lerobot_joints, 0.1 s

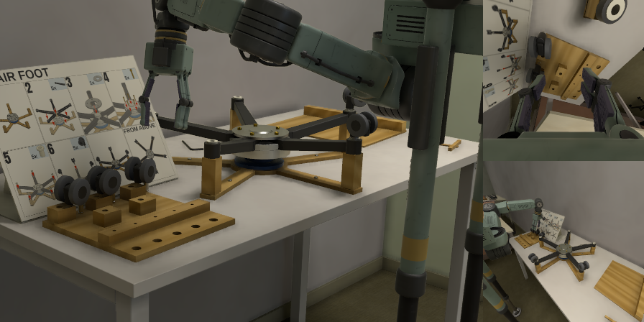R joints -83 110 81 107 78 105 42, 611 260 179, -12 25 -96, -92 -40 1, 64. Torso joints 601. Base. Camera -487 1323 513, 62 -74 -26, -76 -65 3
{"j1.pos": -82.6, "j2.pos": 109.9, "j3.pos": 80.9, "j4.pos": 106.9, "j5.pos": 78.3, "j6.pos": 105.0, "j7.pos": 42.0, "grip.pos": 53, "t1.pos": 600.8, "forward.pos": 0.0, "left.pos": 0.0, "turn_left.pos": 0.0}

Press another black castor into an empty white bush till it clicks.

{"j1.pos": -82.9, "j2.pos": 107.5, "j3.pos": 83.2, "j4.pos": 99.9, "j5.pos": 85.1, "j6.pos": 101.2, "j7.pos": 60.8, "grip.pos": 53, "t1.pos": 599.3, "forward.pos": 0.1, "left.pos": 0.0, "turn_left.pos": 0.0}
